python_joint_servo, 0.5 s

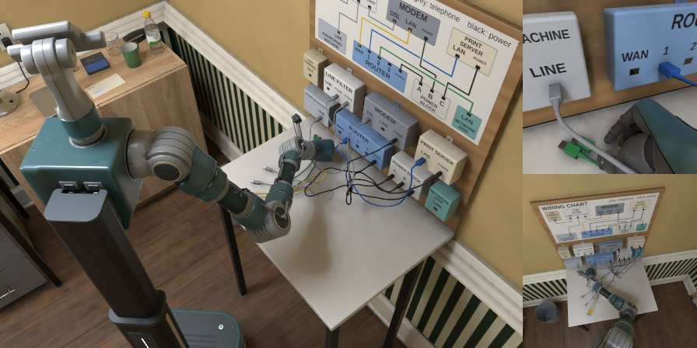R joints -1 35 3 81 -5 -46 108, 532 -507 15, 61 7 -79, 11 -99 0, 5, tips 15 33 124, 15 62 126, 6 43 75, -10 40 66, -21 39 59. Torso joints 866. Base. Camera -626 -485 1248, 64 11 -76, 8 -99 -8
arm.servo_j([-0.014, 0.609, 0.052, 1.413, -0.091, -0.805, 1.882])
arm.gripper.move(0.005)
arm.move_thumb(0.015, 0.033, 0.124)
arm.move_index(0.015, 0.062, 0.126)
arm.move_middle(0.006, 0.043, 0.075)
arm.move_ring(-0.010, 0.040, 0.066)
arm.move_little(-0.021, 0.039, 0.059)
torso.move(0.866)
base.move(0.000, 0.000, 0.000)

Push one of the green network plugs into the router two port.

arm.servo_j([-0.005, 0.596, 0.048, 1.411, -0.106, -0.812, 1.884])
arm.gripper.move(0.004)
arm.move_thumb(0.015, 0.032, 0.124)
arm.move_index(0.015, 0.060, 0.125)
